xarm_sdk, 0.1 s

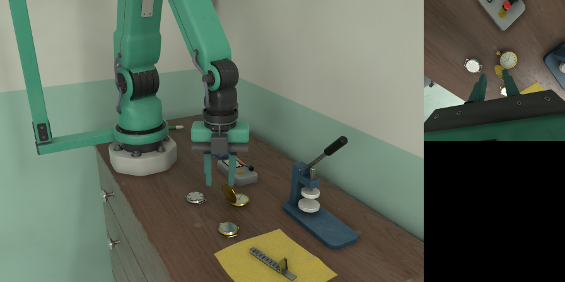R 283 78 65, 0 0 -100, 51 86 0, 35. Camera 912 -258 465, -82 41 -40, 45 89 0
arm.set_servo_cartesian([282.9, 78.4, 64.7, 179.9, 0.1, 149.2])
arm.set_gripper_position(269)

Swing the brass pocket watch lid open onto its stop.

arm.set_servo_cartesian([282.5, 79.0, 64.4, 179.9, 0.1, 149.2])
